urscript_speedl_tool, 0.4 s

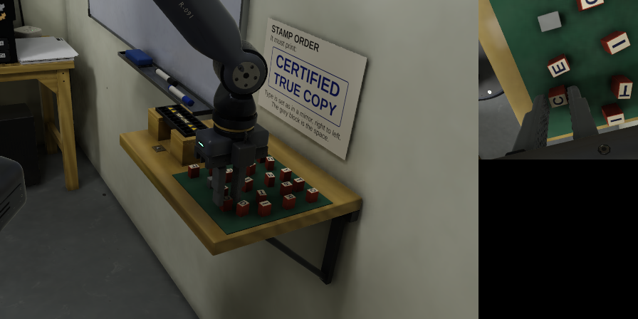R 20 444 708, 0 100 0, 85 0 52, 23. Base. Camera 1304, 4 47 88, 100 -9 0

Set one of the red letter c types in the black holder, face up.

speedl(in_tool([-0.001, 0.000, 0.012, 0.01, 0.00, 0.00]), a=5)
rq_move(255)
set_base([0.000, 0.000, 0.000])
